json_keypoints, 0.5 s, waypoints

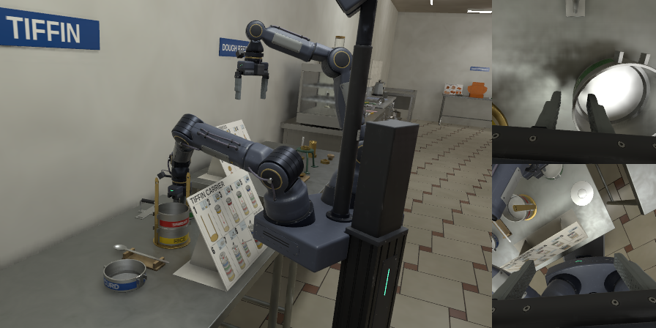R 371 68 538, 0 0 -100, 0 -100 0, 110. L 606 210 36, -1 0 -100, 44 -90 0, 36. Base. Camera -731 1037 684, 72 -64 -26, -64 -76 7
{"right": {"points": [371.4, 68.3, 657.9, 371.1, 133.2, 537.8, 371.2, 3.2, 537.9]}, "left": {"points": [607.2, 210.2, 156.0, 618.7, 184.9, 36.0, 594.2, 234.8, 36.0]}, "base": [0.0, 0.0, 0.000]}

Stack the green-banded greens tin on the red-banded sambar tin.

{"right": {"points": [371.0, 67.9, 657.6, 370.7, 132.8, 537.5, 370.8, 2.8, 537.6]}, "left": {"points": [606.5, 208.7, 155.8, 611.1, 200.1, 35.7, 602.3, 218.0, 35.8]}, "base": [0.3, 0.5, 0.000]}
